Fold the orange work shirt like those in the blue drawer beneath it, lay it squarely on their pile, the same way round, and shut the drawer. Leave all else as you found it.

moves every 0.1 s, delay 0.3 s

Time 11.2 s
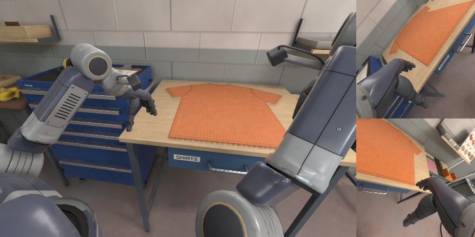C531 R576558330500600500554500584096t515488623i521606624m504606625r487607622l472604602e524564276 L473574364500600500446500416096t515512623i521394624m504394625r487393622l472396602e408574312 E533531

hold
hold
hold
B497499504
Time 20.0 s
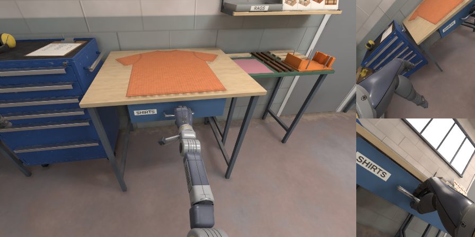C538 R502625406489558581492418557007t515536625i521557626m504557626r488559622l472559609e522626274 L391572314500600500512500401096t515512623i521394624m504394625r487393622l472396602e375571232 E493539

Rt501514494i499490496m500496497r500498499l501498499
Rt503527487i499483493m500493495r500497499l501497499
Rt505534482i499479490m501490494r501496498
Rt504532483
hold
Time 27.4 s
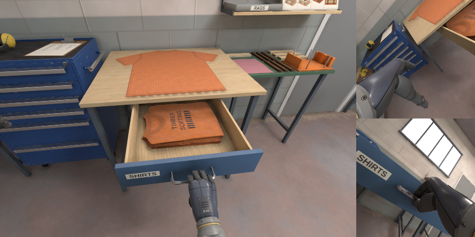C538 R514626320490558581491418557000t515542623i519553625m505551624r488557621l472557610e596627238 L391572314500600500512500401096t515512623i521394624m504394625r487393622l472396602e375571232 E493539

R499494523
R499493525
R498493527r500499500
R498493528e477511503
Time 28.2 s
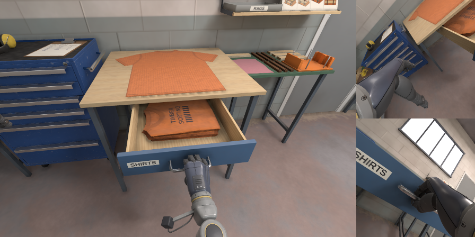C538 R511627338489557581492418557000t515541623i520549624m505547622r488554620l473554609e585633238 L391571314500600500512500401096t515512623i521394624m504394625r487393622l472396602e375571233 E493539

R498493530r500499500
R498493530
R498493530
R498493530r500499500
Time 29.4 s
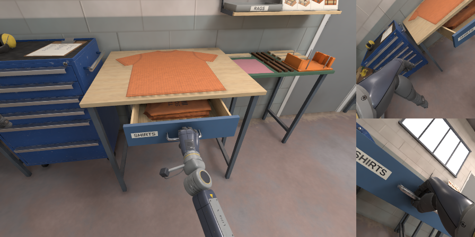C538 R507627375489557581492418557000t515541623i520549624m505546622r488551620l473554609e541639246 L391572314500600500512500401096t515512623i521394624m504394625r487393622l472396602e375571233 E493539

R498493527
R498493527r500499500
R498492527
R498492526r500499500
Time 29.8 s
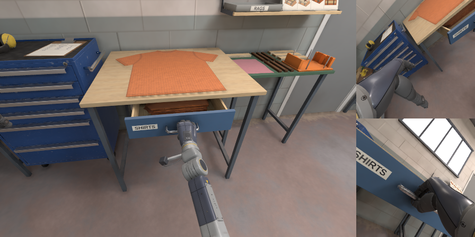C538 R505627386489558581492418557000t515541623i520549624m505546622r488550620l473554609e533636255 L391572314500600500512500401096t515512623i521394624m504394625r487393622l472396602e375571233 E493539

R498492525r500499500
R498492524
R498492523r500499500
R499492522r500499500
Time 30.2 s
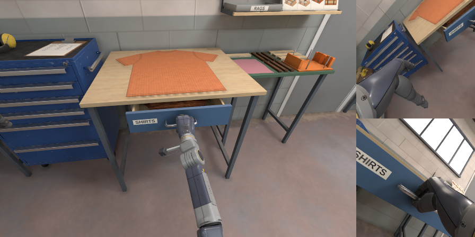C538 R504627395490558581492418557000t515541623i520549624m505546622r488549620l473554609e528633263 L391572314500600500512500401096t515512623i521394624m504394625r487393622l472396602e375571233 E493539

R499492520
R500492514r500499500
Rr500499500
hold
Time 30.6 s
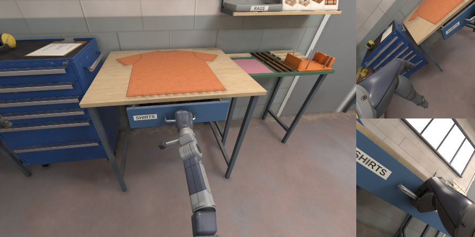C538 R503627403490558581492418557000t515541623i520549624m505546622r488548620l473554609e523628271 L391572314500600500512500401096t515512623i521394624m504394625r487393622l472396602e375571233 E493539

Rr500498499
R501492505
R500492508
R500492511
R500492513
R500492514
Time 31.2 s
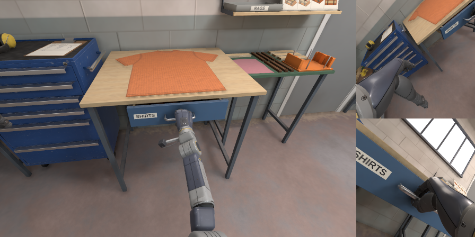C538 R503627405490558581492418557000t515541623i520549624m505546622r488545619l473554609e522627273 L391572314500600500512500401096t515512623i521394624m504394625r487393622l472396602e375571232 E493539

R500491515
R500491515
R500491514
R500491512
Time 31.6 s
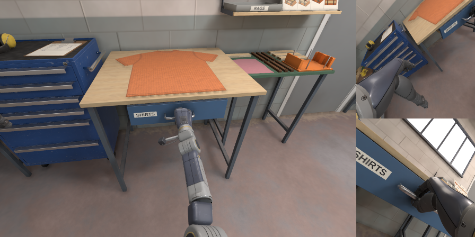C538 R502627408489557581492418557000t515541623i520549624m505546622r488545619l473554609e520624276 L391572314500600500512500401096t515512623i521394624m504394625r487393622l472396602e375571233 E493539

hold
hold
hold
R502492499t504529486i500487494m500499500r500501501l500501500
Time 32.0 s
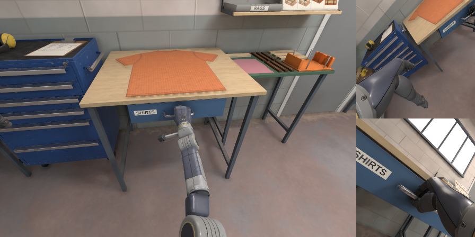C538 R502627412490558581492418557000t515541623i520549624m505546622r488545619l473554609e518621279 L391572314500600500512500401096t515512623i521394624m504394625r487393622l472396602e375571232 E493539

R503493493t502516493i500496497m500504501r500506502l500503500
R502493490t500492500i501510500m500511501r500514502l499512501
R501493489t500493501i502508501m499510502r500508501l500505501
R501494490t500484502i501514502m499513502r500514500l500508500
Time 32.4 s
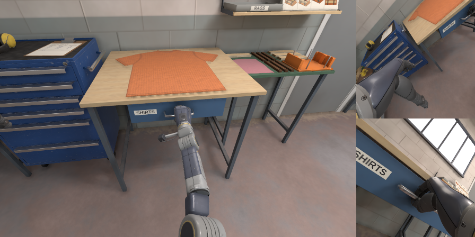C538 R502627412490558581492418557000t515542623i519550624m505547622r488545619l473554609e518621279 L391572314500600500512500401096t515512623i521394624m504394625r487393622l472396602e375571232 E493539

R502498491t500489501i501506501m499507501r500508500l500503500
R502499492t500486500i501511500m500513500r500515500l501509500
R501498493t500498500i501502500m500504501r500504500l500504500
R501496492t500495500i500508500m500508501r500508500l500509500
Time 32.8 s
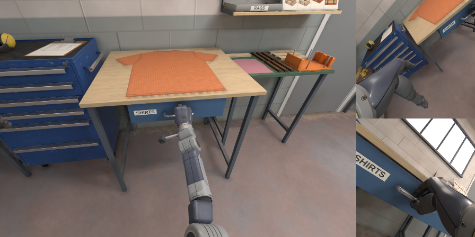C538 R502625408489557581493418557011t515534624i520560625m504559625r488558621l472563609e521625275 L391572314500600500512500401096t515512623i521394624m504394625r487393622l472396602e375571232 E493539

R502493490t500498500i500504500m500504500r500504500l500505500
R504489484t500495500i500507500m500506500r500507500l500507500
R504484478t500497500i500503500m500503500r500503500l500503500
R504481473t500495500i500505500m500505500r500505500l500505500
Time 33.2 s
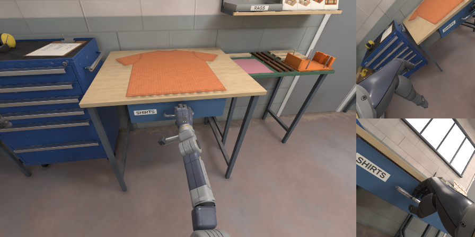C538 R503624405489558581492418557030t515524624i521568625m504569626r488569621l472571609e524628273 L391572314500600500512500401096t515512623i521394624m504394625r487393622l472396602e375571232 E493539

R504480471i500503500r500503500
R505480471496497499500t500496500i500504500m500504500r500504500l500504500
R503480470492493497500t500497500i500503500m500503500r500503500l500503500
R501480468490491496500t500497500i500503500m500503500r500503500l500503500
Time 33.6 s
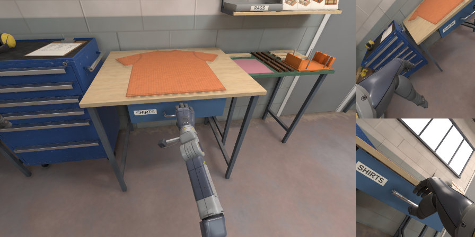C538 R504618396489558581493418557041t515519624i521575625m504575625r488576621l472578610e532633268 L391572314500600500512500401096t515512623i521394624m504394625r487393622l472396602e375571232 E493539

R499478467489490496500t500496500i500503500m500503500r500503500l500503500
R497478466488489496500
R496478466487489496500t500497500i500503500m500503500r500503500l500503500
R496479466487489496500
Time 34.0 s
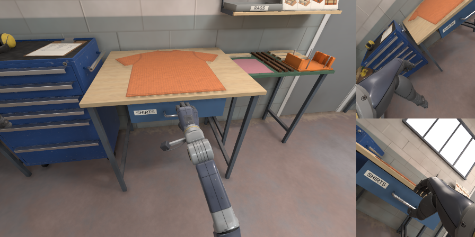C538 R505610382485566574485425564050t515515624i521579625m504580625r488580621l472582610e541636265 L391572314500600500512500401096t515512623i521394624m504394625r487393622l472396602e375571232 E493539

R496479466487489495500t501497500i500503500m500503500r500503500l500503500
R496480466486489495500
R495481467486489496500t500497500i500502500m500502500r500502500
R495483467488488495500
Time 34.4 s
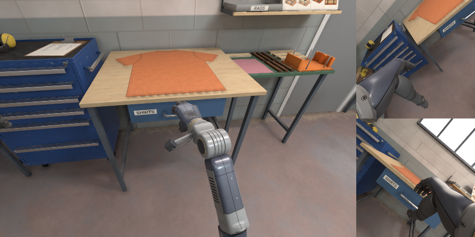C538 R502601366479579557468439573057t514511624i521583625m504583625r488583621l472586610e541634271 L391572314500600500512500401096t515512623i521394624m504394625r487393622l472396602e375571232 E493539

R496484467491487494500t500499500
R496485468493486493500
R495485469493485493500
R496487471494486493500
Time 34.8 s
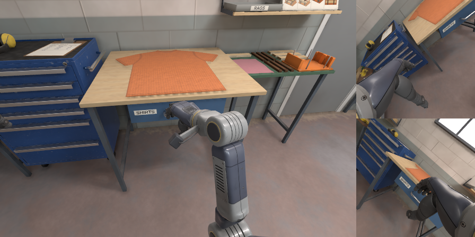C538 R500593351477590538451456575062t515508624i521585625m504585625r488585621l472588610e537628282 L391572314500600500512500401096t515512623i521394624m504394625r487393622l472396602e375571232 E493539

R495487474495487494500e503482522
R494487475495487495500e533479532
R495489474495487494500e551474537
R496491473494487493500e545471532
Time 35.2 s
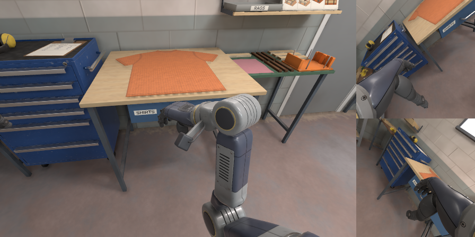C538 R498587336481595524431469565062t515508624i521585625m504585625r488586621l472588610e533620291 L391572314500600500512500401096t515512623i521394624m504394625r487393622l472396602e375571232 E493539

R495491473494486494500e530470524
R493491475494487495500e519473518
R493492477495488495500e511476514
R494493479495488495500e506479511
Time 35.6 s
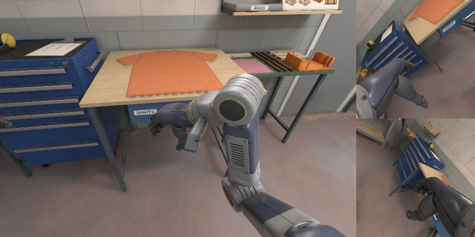C538 R495583324487598515416481551062t515508624i521585625m504585625r488586621l472588610e549609305 L391572314500600500512500401096t515512623i521394624m504394625r487393622l472396602e375571232 E493539

R495494480495489496500e503481509
R495494481496490496500e502482508
R495495483497491496500e503483507
R497497489498494497500e504488505
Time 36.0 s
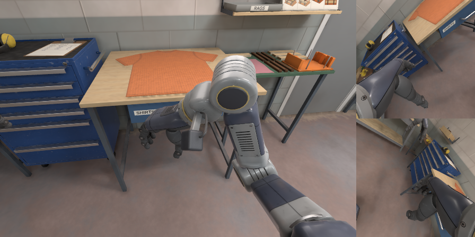C538 R493580314495600506406493535062t515508624i521585625m504585625r488586621l472588610e555598312 L391572314500600500512500401096t515512623i521394624m504394625r487393622l472396602e375571232 E493539

R500499495499497499500
hold
hold
E501503
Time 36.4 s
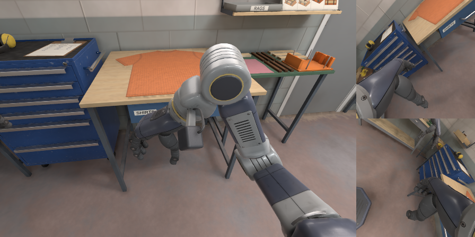C538 R490578307500600501403500523062t515508624i521585625m504585625r488586621l472588610e556590315 L391572314500600500512500401096t515512623i521394624m504394625r487393622l472396602e375571232 E493539

E508521
E518547
E525567
E525567
